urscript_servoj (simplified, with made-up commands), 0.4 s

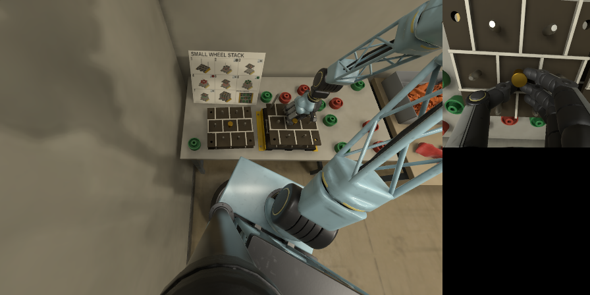R joints 4 29 12 127 -13 26 -98, 559 57 127, -1 0 -100, -45 89 0, 4, tips 0 -10 173, 30 22 175, 0 17 174, -30 29 176. Torso joints 566. Base. Camera -12 228 869, 29 15 -95, 45 -89 0
servoj([0.0732, 0.4991, 0.2143, 2.2227, -0.2356, 0.4469, -1.7044])
rq_move(249)
set_thumb([0.000, -0.010, 0.173])
set_index([0.030, 0.022, 0.175])
set_middle([0.000, 0.017, 0.174])
set_ring([-0.030, 0.029, 0.176])
set_torso([0.566])
set_base([0.000, 0.000, 0.0000])

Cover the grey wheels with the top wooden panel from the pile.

servoj([0.0688, 0.4977, 0.2088, 2.2243, -0.2410, 0.4545, -1.7012])
rq_move(211)
set_thumb([0.000, -0.025, 0.171])
set_index([0.030, 0.033, 0.174])
set_middle([0.000, 0.027, 0.171])
set_ring([-0.030, 0.028, 0.176])
set_base([0.000, 0.000, -0.0003])
